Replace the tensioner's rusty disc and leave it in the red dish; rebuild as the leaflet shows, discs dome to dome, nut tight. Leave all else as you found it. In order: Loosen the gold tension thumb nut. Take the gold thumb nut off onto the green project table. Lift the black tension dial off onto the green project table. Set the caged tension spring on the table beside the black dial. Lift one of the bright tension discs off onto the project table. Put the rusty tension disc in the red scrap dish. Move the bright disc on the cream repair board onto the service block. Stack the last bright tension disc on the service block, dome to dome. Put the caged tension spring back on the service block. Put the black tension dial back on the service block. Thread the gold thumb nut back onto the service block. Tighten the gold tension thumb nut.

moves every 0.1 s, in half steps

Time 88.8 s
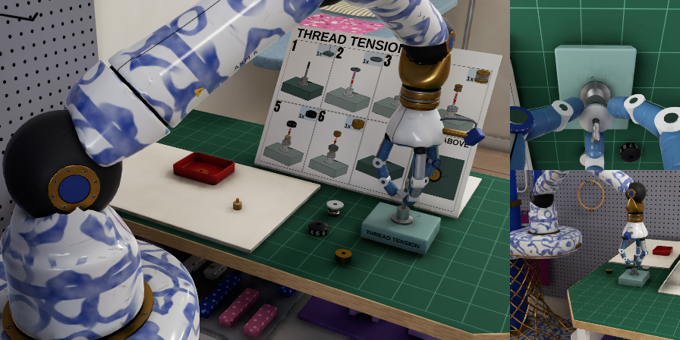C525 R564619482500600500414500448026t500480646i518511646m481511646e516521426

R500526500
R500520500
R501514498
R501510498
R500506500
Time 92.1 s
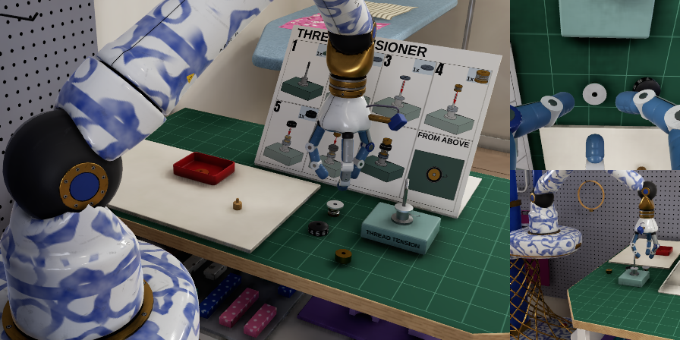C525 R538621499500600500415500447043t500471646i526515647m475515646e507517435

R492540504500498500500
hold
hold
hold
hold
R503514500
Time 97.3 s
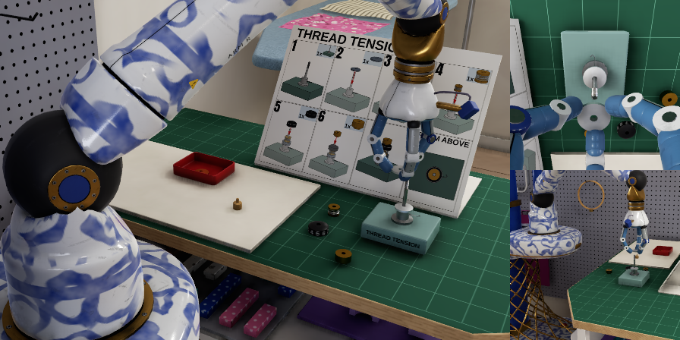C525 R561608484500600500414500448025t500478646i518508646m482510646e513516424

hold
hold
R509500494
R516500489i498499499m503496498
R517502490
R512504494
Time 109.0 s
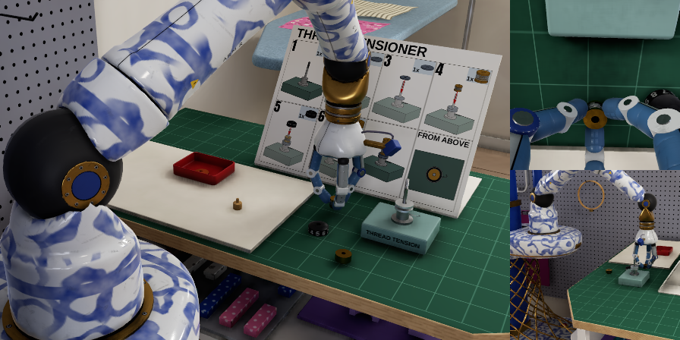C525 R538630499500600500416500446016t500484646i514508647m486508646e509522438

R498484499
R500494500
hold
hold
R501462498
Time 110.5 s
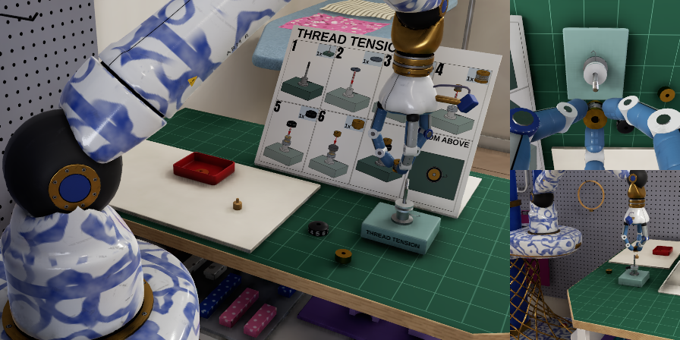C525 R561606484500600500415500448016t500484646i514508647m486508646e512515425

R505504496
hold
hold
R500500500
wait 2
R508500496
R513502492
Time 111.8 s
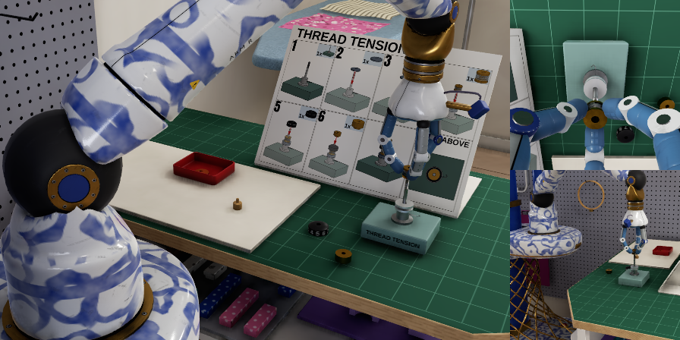C525 R564607482500600500415500448016t500484646i514508647m486508646e514517424

R496512502t500504498m504497498
R496508502
hold
hold
R500508500
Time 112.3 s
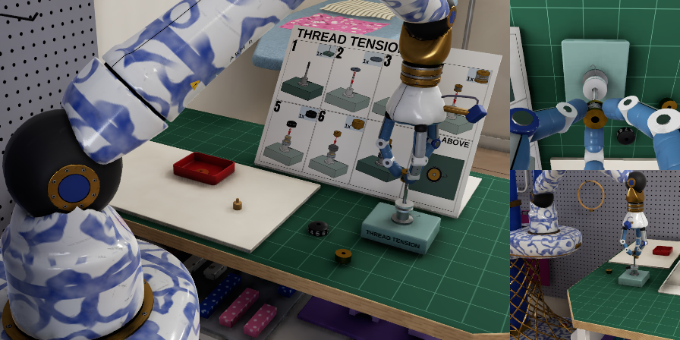C525 R563609483500600500415500448016t500484646i514508647m486507646e514517424

R503514500
R503516500
R500514500
R498512499
R500508500
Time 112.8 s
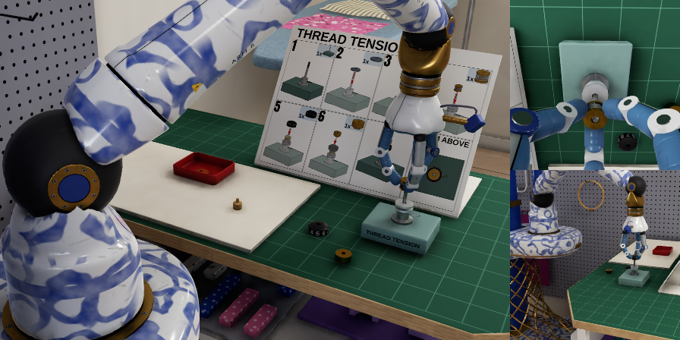C525 R563613482500600500415500448016t500484646i514508646m486507646e515518425

hold
hold
R501498498
R501494498m505498498
hold
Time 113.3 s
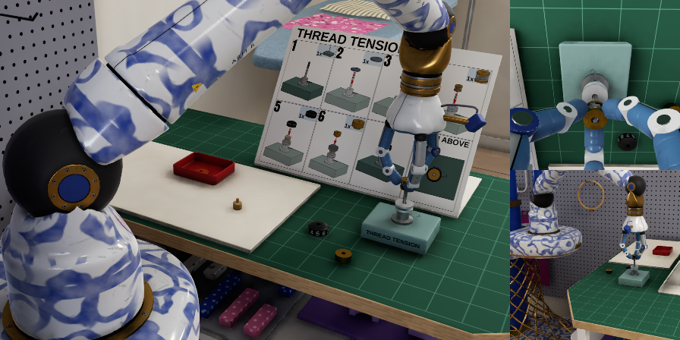C525 R564612482500600500415500448016t500484646i514508646m486507646e515518425

R500500500
R500506500
R500506500
hold
hold
R500506500
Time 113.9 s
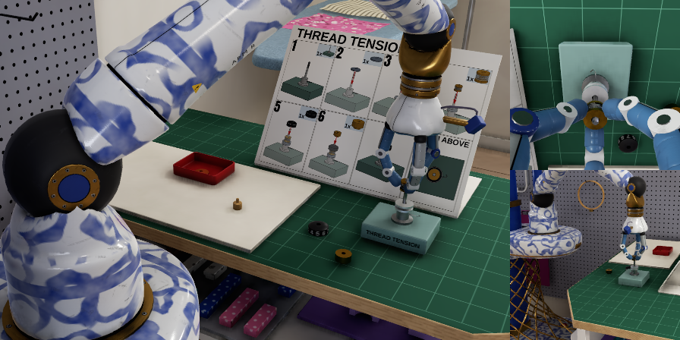C525 R564613482500600500415500448016t500484646i514508646m486508646e515519425

R500512500
R500516500
R500518500
R500518500
R500514500
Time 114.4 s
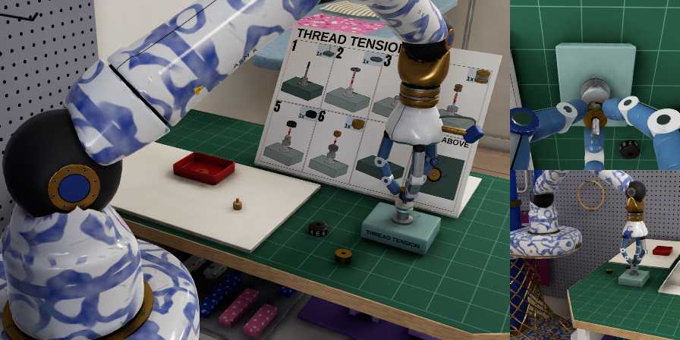C525 R564617482500600500415500448016t500484646i514508646m486508646e516521426

R500510500
R498508499
hold
hold
hold
Rt500502499i498498499m502499499
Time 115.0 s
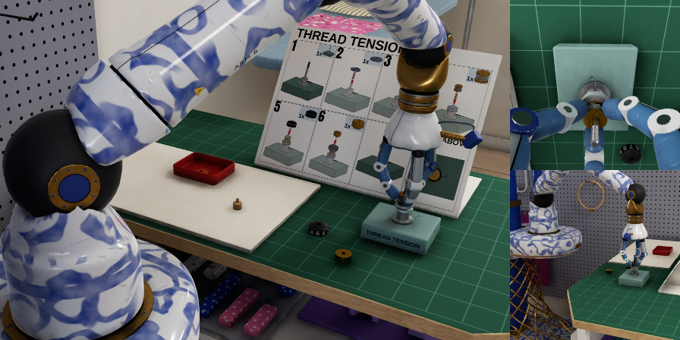C525 R564619482500600500415500448016t500484646i514508646m486508646e516521426

Rt500501500i499500500m501500500
Rt500499500i501500500m499500500
Rt500498500i501501500m498501500
Rt500497500i502501500
Rt500497500i502501500m497502500
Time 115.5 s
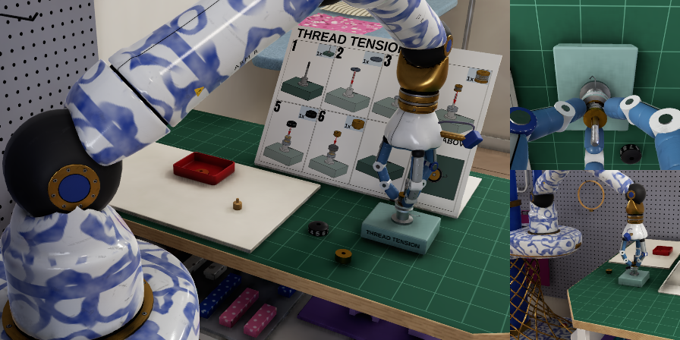C525 R564619482500600500415500448020t500482646i516509647m484509647e516521426

Rt500492500i507504500m493505500
Rt500492500i508504500m492505500
hold
Rt500497500m497502500
Ri501501500
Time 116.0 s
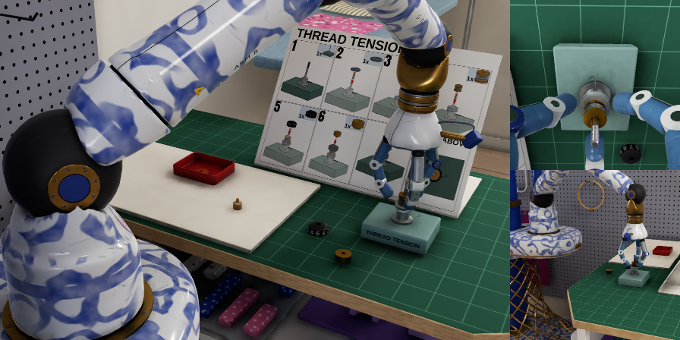C525 R564619482500600500415500448038t500473646i523513647m476513647e516521426

hold
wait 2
R500466500t500496500i503502500m497502500
R497436500
R474428501
R449442502
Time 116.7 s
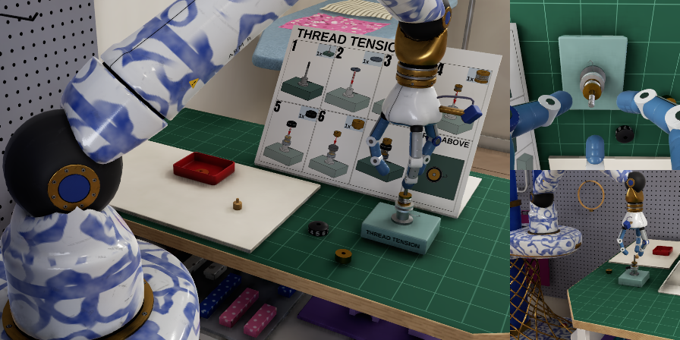C525 R560608482500600500415501448046t500468646i527515647m473516647e513516424

R424468506
R408498507
R404524506499498502500
R408540504
R422560505
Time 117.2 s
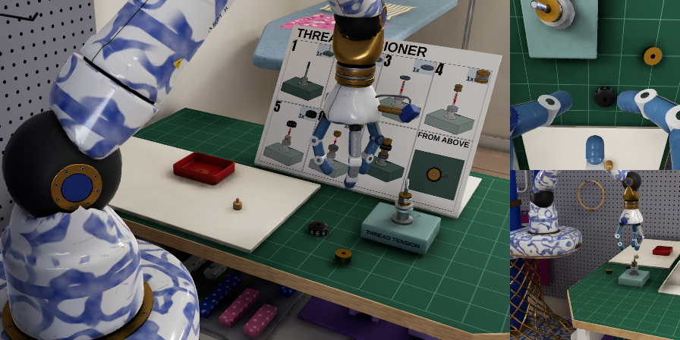C525 R537611484500600500415500447047t500468646i527516647m473516647e503505423

R438574504
R459576502500498500500
R477568501
R492542501
hold
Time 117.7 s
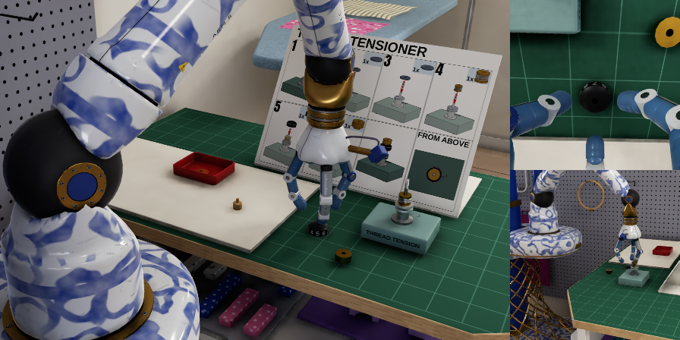C525 R529627484500600500416500446047t500468646i527516647m473516647e504510429

R500500500
hold
R500502500
R501512498
R503526500
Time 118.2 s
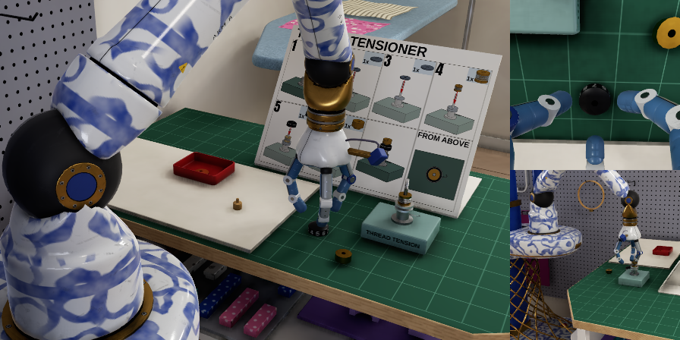C525 R529629484500600500416500446047t500468646i527516647m473516647e504510429

R503530500
R500528500
R498522499
R500516500
R500508500
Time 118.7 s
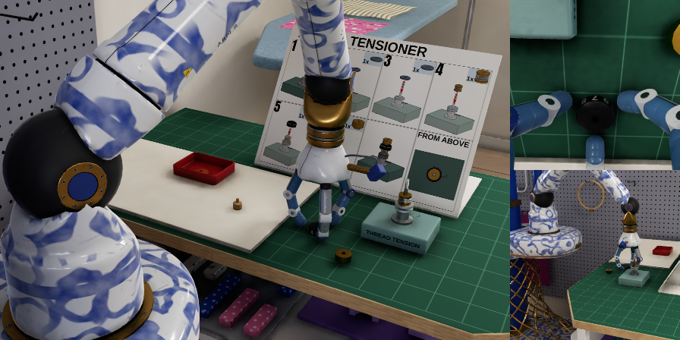C525 R529635484500600500416500446047t500468646i527516647m473516647e506514432

hold
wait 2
Rt500504500i495497500m504497500
hold
Rt500504500i495497500m504497500
Rt500504500i495497500m505498500
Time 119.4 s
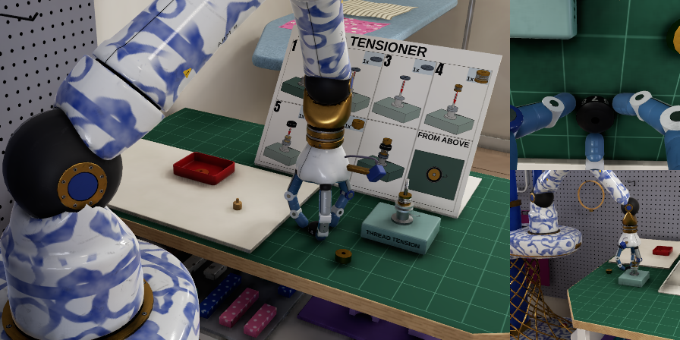C525 R529635484500600500416500446038t500472646i522513647m476513647e506514432

Rt500504500i495497500m505498500
Rt500504500i495497499m505498500
Rt500504501i495497500m505497500
Rt500501500i497498499m503498499
Rt500504498i493496497m506496497
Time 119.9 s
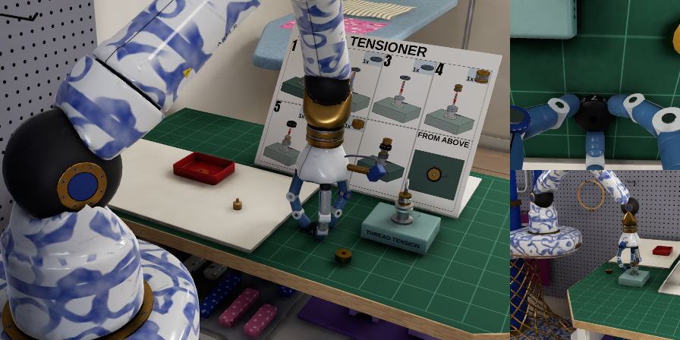C525 R529635484500600500416500446030t500476647i519511648m480511647e506514432

hold
R500498500i494497497
R500494500
R500488500
R500482500m505498498
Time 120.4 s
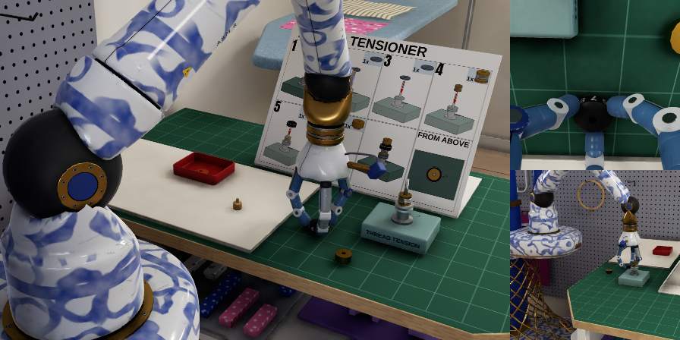C525 R529633484500600500416500446029t500476646i518510647m480511647e506513431

R500478500
R500476500
R500480500
hold
hold
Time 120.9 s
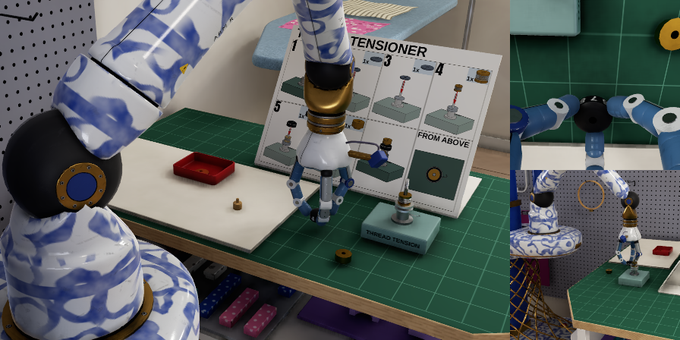C525 R529629484500600500416500446029t500476646i518510647m480511647e505511429

hold
R503460500
R510422500
R528406499
R548414498499502502500
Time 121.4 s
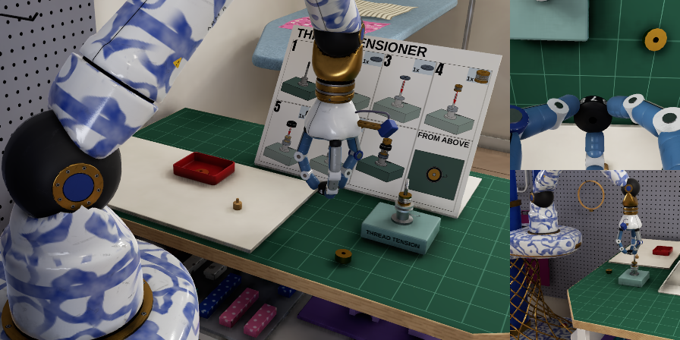C525 R533614484501600500415501447029t500476646i518510647m480511647e502506425

R571430498
R584446500
R593468502
R590488499500502500500i496496498
R571506498
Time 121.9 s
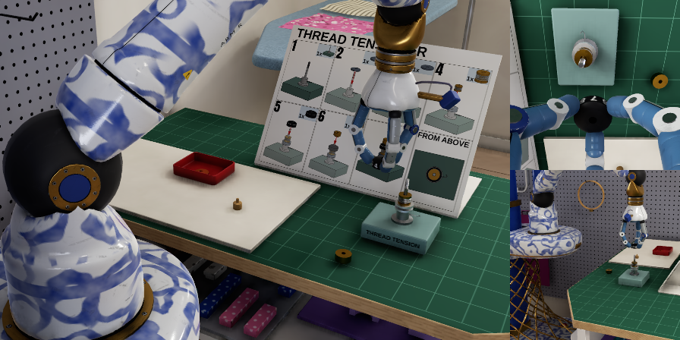C525 R555604484499600500415499448029t500476646i518510647m480511647e509511423

R547516497
R523512499
R507504500
hold
R500500500
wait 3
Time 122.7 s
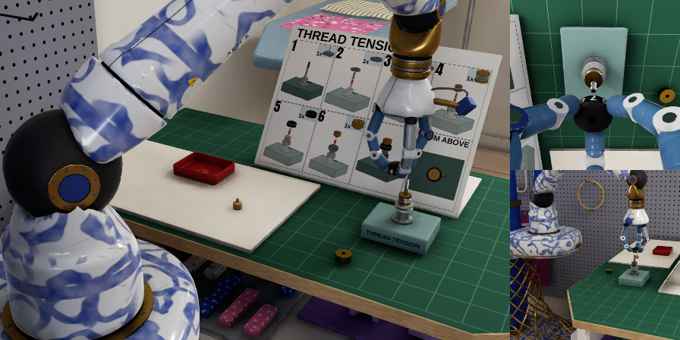C525 R560607484500600500415500448029t500476646i518510647m481511647e512515424

Ri495498498m505496498
hold
hold
R509500494
R520500490
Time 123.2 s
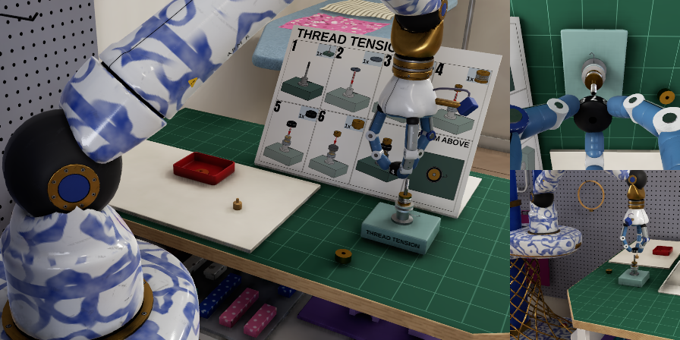C525 R561607483500600500415500448029t500476646i518510647m480511647e512515424

R522502487
R517504490
R508504496
R503506500
R497510500
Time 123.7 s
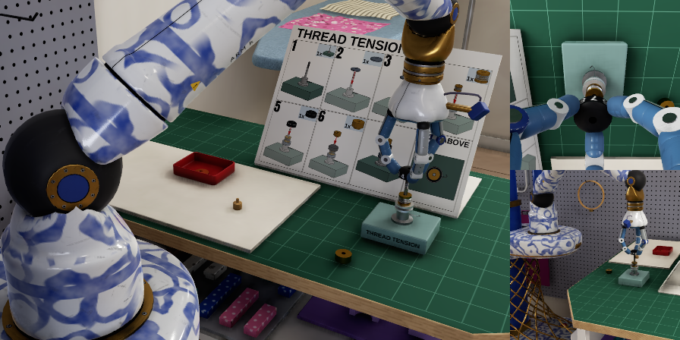C525 R564608482500600500415500448029t500476646i518510647m480511647e514517424

R494512501
R496508502
hold
hold
hold
Ri496496498m506498497
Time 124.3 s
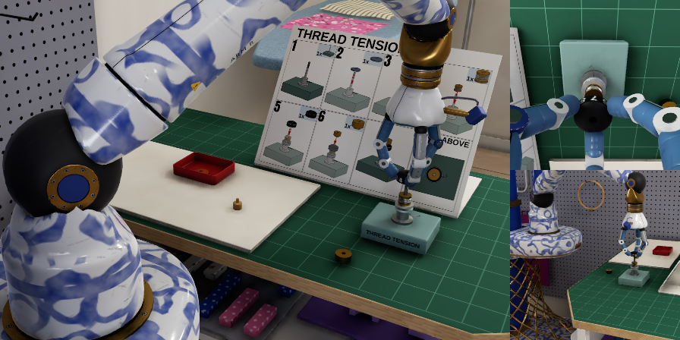C525 R563609482500600500415500448029t500476646i518510647m480511647e514517424

hold
R500506500
R501514498
R501518498i494498498m504497499
R501516498
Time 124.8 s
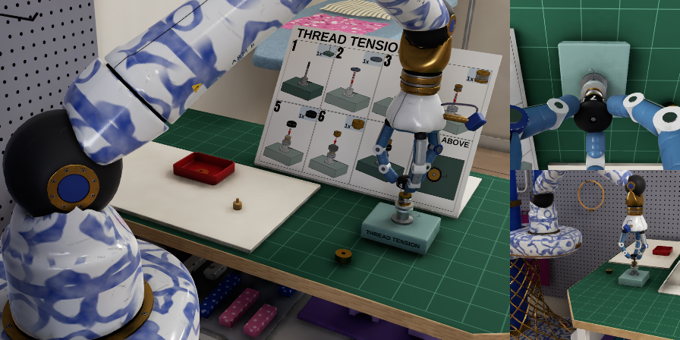C525 R563612482500600500415500448029t500476646i519510647m481511646e515518424

R500512500
R500508500
hold
hold
hold
R500504500
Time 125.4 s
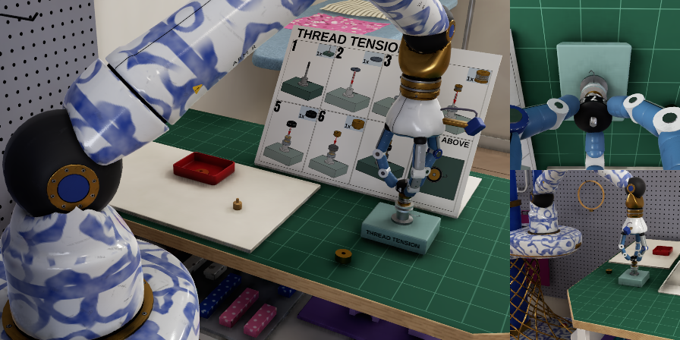C525 R564614482500600500415500448029t500476646i518510647m480511647e515519424

R500508500
R500510500
R500506500
hold
R500500500
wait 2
Rt500502499i498498499m503498499
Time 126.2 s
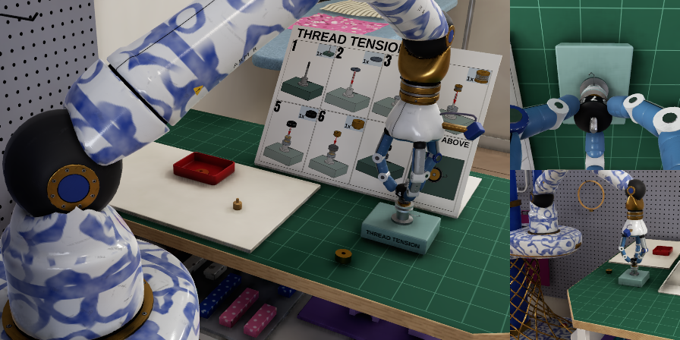C525 R564615482500600500415500448029t500476646i518510647m480511647e516520425

Rt500499500i500499500m501500500
Ri501501500m499501500
Rt500498500i501501500m498501500
Rt500498500i502501500m498501500
Rt500497500i503502500m497501500
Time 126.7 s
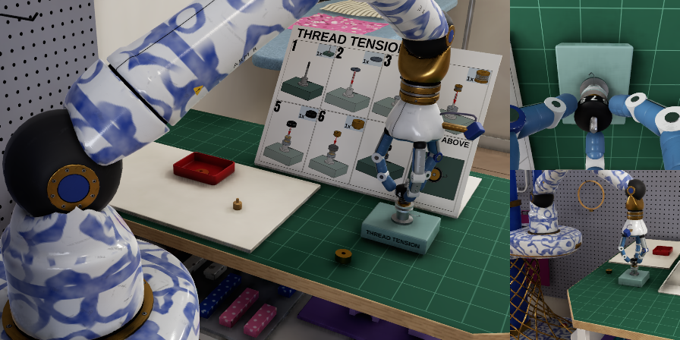C525 R564615482500600500415500448034t500473646i520511647m478513647e516520425

Rt500499500i505503500m497502500
hold
Rm499501500
hold
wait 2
R497462498
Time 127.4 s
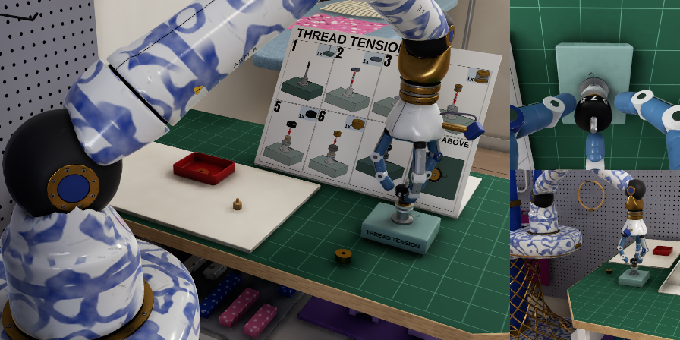C525 R564615482500600500415500448040t500472646i525514647m476514647e516520425

R490430493
R460440470
R430476446
R415508433
R415530433
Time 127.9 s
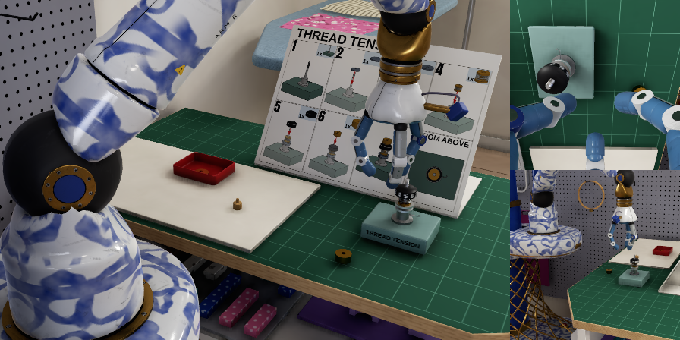C525 R551606472501600500415501448040t500472646i525514647m476514647e506505416

R425556440
R437574451e485488497
R459584468
R476578482
R492548491
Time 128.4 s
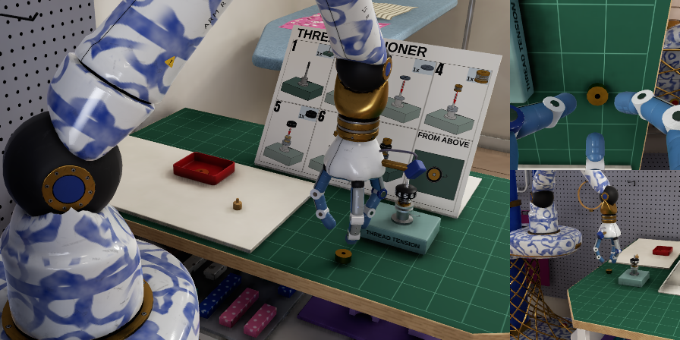C525 R537624461500600500415500448040t500473646i525514647m476514647e504503415

R497516498
hold
R500500500
R500502500
R500514500
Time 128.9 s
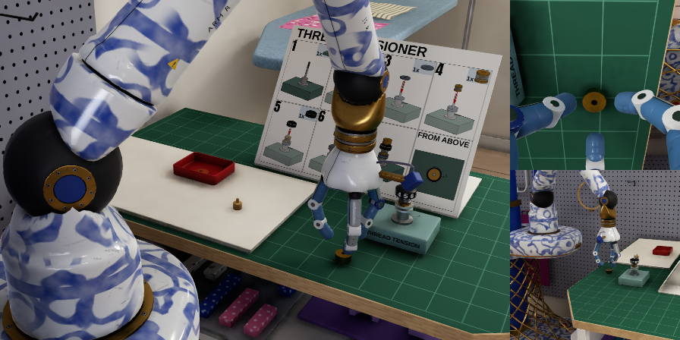C525 R537627461500600500415500448040t500473646i525514647m476514647e505504416

R500526503
R500530503
R500528500
R500522500
R500518500
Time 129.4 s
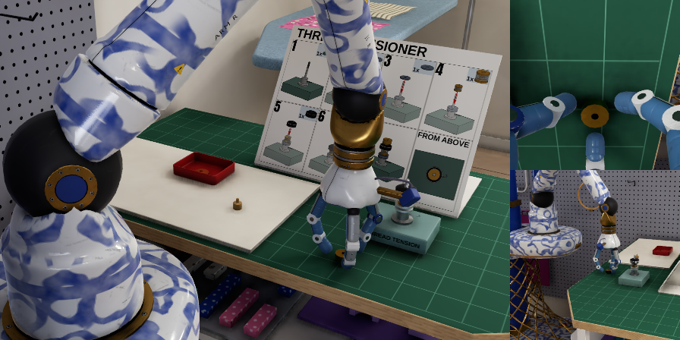C525 R537633461500600500415500448040t500473646i525514647m476514647e508508418

hold
hold
hold
R500500500t500505500i495497499m505497499
hold
Rt500505500i495497500m505497500
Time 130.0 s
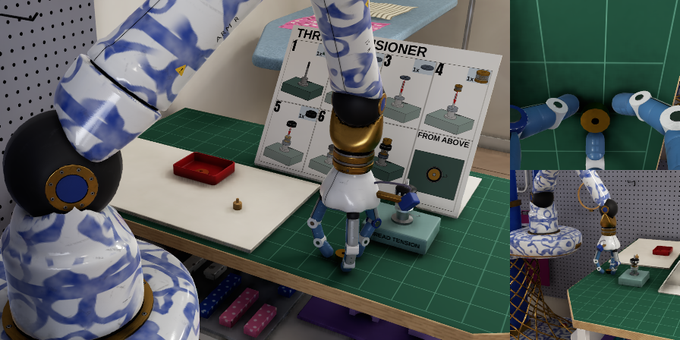C525 R537635461500600500415500448033t500476646i522512647m479512646e509508419

Rt500505500i496498500m504497500
Rt500505500i496498500m504498500
Rt500505500i495497500m504497500
Rt500505500i496497500m504498500
Rt500501500i499500500m501499500
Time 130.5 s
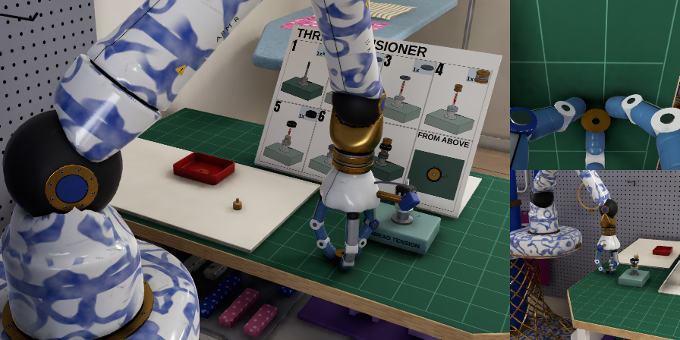C525 R537635461500600500415500448022t500482647i517510647m483510647e509508419

Rt500504498i495497497m505497497
Rt500507496i491495495m509494495
R500498500
R500494500i492496496m508495496
R500488500
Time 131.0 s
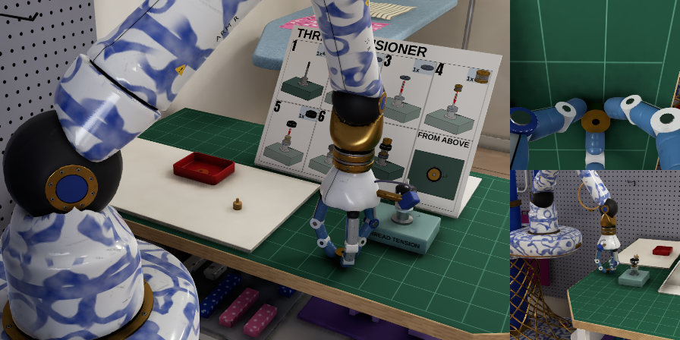C525 R537634461500600500415500448020t500483646i516509646m484510647e508508419

R500482500
R500478500
R500474500
R500480500
R500490500
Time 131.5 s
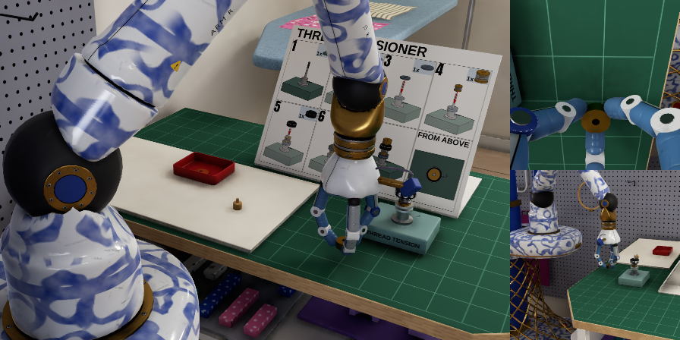C525 R537629461500600500415500448020t500483646i516509646m484510647e506505417

hold
R500498500
hold
R502478501500498500500
R505440504500496500500
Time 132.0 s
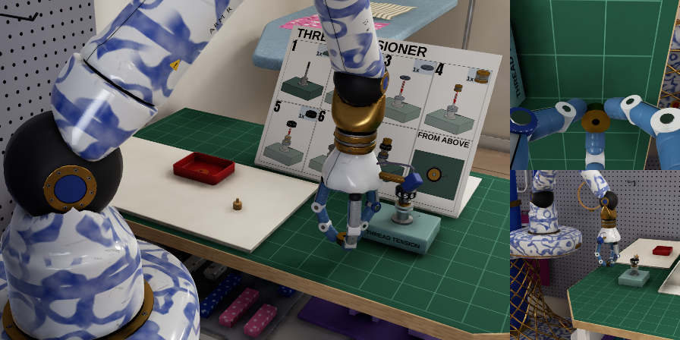C525 R537626462500600500415500447020t500483646i516509646m484510647e505505416

R517414515500494500500
R531408528500492500500
R548420546500490500500
R565438557499490502500
R571460565499492502500
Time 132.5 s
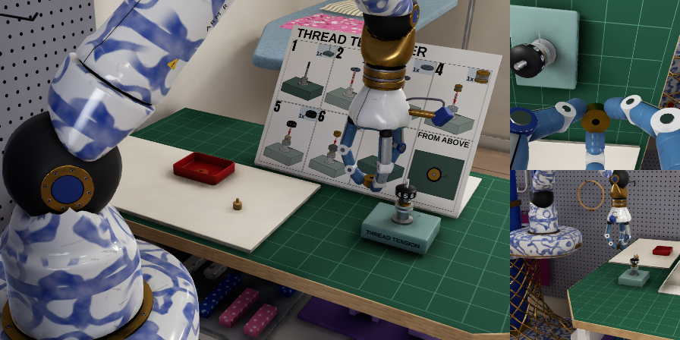C525 R549605472500600500419500441020t500483646i516509646m484510647e504503414

R573482566500492500500
R563498556501490498500
R548512540501490498500
R528516523
R512510511501496498500
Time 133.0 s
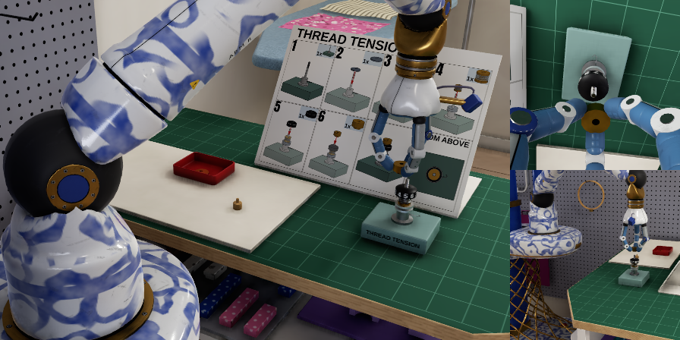C525 R561606483500600500424500436020t500483646i516509646m484510647e513515423

hold
R500500500
hold
Rt500505498i493497497m509494496
hold
hold
